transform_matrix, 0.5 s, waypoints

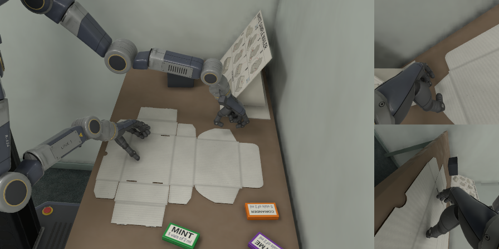R 386 45 14, 65 0 -76, 7 100 6, 91, tips 10 -7 123, 19 99 125, 4 100 125, -12 100 122, -28 100 105. L 691 154 31, -17 -3 -99, -97 -16 17, 29, tips 16 -17 107, 16 -77 107, 6 -44 75, -10 -40 66, -21 -39 60. Base. Camera 564 -931 895, -2 78 -62, 100 5 4
right matrix: -0.760 0.068 0.647 0.386 0.093 0.996 0.005 0.045 -0.644 0.064 -0.763 0.014; gripper: 0.091; thumb: 0.010 -0.007 0.123; index: 0.019 0.099 0.125; middle: 0.004 0.100 0.125; ring: -0.012 0.100 0.122; little: -0.028 0.100 0.105
left matrix: 0.168 -0.971 -0.168 0.691 -0.986 -0.165 -0.033 0.154 0.004 0.172 -0.985 0.031; gripper: 0.029; thumb: 0.016 -0.017 0.107; index: 0.016 -0.077 0.107; middle: 0.006 -0.044 0.075; ring: -0.010 -0.040 0.066; little: -0.021 -0.039 0.060
base: 0.000 0.000 0.000

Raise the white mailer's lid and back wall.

right matrix: -0.764 0.069 0.641 0.388 0.091 0.996 0.002 0.042 -0.638 0.060 -0.767 0.000; gripper: 0.077; thumb: 0.022 -0.004 0.125; index: 0.021 0.099 0.125; ring: -0.013 0.100 0.122; little: -0.028 0.101 0.104
left matrix: 0.168 -0.971 -0.170 0.692 -0.986 -0.165 -0.033 0.154 0.004 0.173 -0.985 0.030; middle: 0.006 -0.044 0.074; ring: -0.010 -0.041 0.066; little: -0.021 -0.038 0.060
